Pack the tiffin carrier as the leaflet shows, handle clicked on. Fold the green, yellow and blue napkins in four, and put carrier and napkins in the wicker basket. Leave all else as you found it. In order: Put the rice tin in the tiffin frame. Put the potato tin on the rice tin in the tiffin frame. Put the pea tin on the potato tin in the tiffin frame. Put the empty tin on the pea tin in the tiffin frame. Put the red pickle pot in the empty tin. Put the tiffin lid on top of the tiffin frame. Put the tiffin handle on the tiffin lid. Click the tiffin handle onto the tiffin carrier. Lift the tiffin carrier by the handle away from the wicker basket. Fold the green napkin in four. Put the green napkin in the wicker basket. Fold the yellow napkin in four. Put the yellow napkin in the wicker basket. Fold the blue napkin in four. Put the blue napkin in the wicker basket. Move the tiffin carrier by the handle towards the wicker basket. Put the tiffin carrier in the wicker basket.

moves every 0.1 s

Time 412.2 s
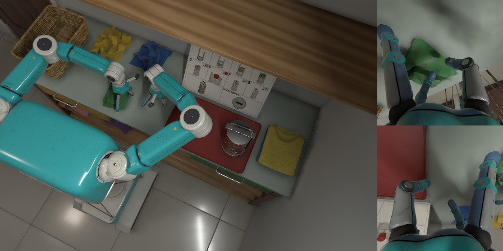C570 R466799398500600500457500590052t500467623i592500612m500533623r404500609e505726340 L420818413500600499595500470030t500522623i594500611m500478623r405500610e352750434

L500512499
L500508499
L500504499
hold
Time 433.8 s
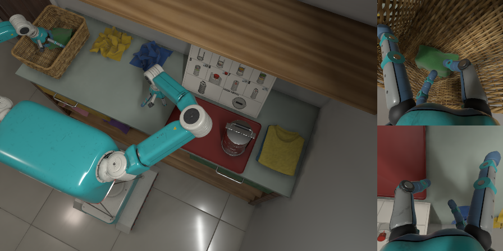C570 R466799398500600500457500590052t500467623i592500612m500533623r404500609e505725341 L319806488513595528460531414020t500517623i594500610m500483623r404500609e261745423

L502476505494500503500
L503476504494500503500
L503477504494500503500
L502477505494500503500
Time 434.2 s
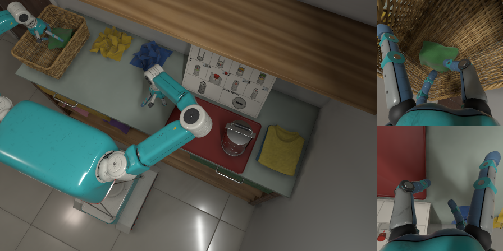C570 R466799398500600500457500590052t500467623i592500612m500533623r404500609e505725341 L320796490509598519459521411020t500517623i594500610m500483623r404500609e266743427

L501479504494500503500
L502481504495500502500
L502484503496500502500
L501487502496500502500
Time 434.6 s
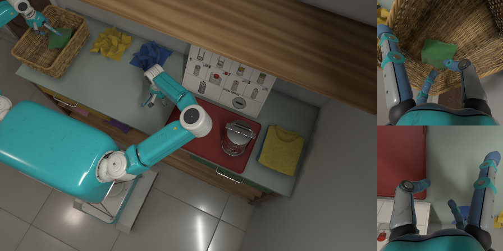C570 R466799398500600500457500590052t500467623i592500612m500533623r404500609e505725341 L321788492505599511458512410020t500517623i594500610m500483623r404500609e272741431

L500490501
L500492501499500501500
L500495500499500500500
hold
